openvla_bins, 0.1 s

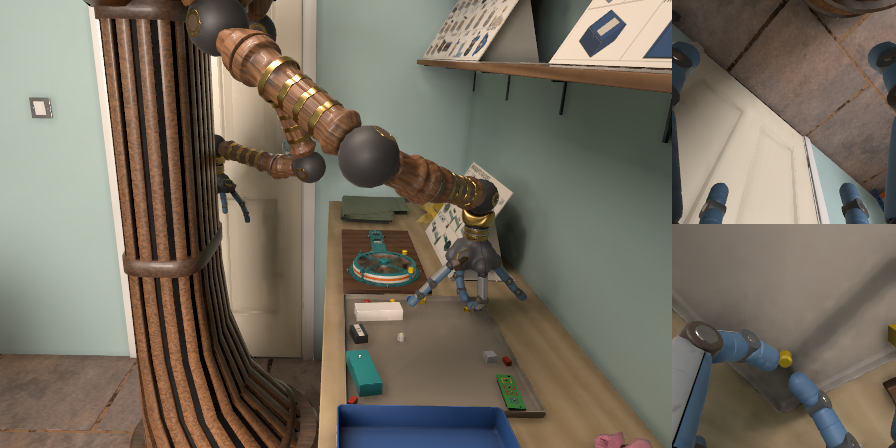R 332 203 1291, -2 95 31, -17 -31 94, 20, tips 0 -19 163, 146 0 157, 0 20 163, -145 0 159. L -454 -23 1990, -2 95 31, -1 31 -95, 195, tips 0 110 179, 110 0 179, 0 -110 179, -110 0 179. Base. Camera 611, 2 -95 -31

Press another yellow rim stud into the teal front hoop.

128 131 128 128 128 128 26 128 128 128 128 128 128 128 128 128 128 128 128 128 128 128 128 128 128 255 128 128 128 128 128 128 128 128 128 128 128 128 128 128 128
